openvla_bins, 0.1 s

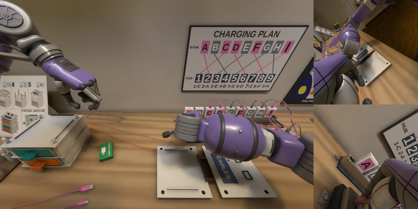R 174 113 524, 44 63 64, 13 -75 65, 0, tips 12 39 124, 16 54 126, 6 45 63, -10 43 56. L -203 15 322, 0 84 54, -99 -9 13, 15, tips 17 -26 107, 17 -68 108, 6 -44 74, -10 -40 66. Base. Head 0 33. Camera 441, 0 -84 -54

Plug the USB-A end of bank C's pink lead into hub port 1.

128 129 129 133 134 132 0 128 128 128 128 128 128 128 128 128 128 128 128 128 128 128 128 128 128 39 128 128 128 128 128 128 128 128 128 128 128 128 128 128 128 128 128
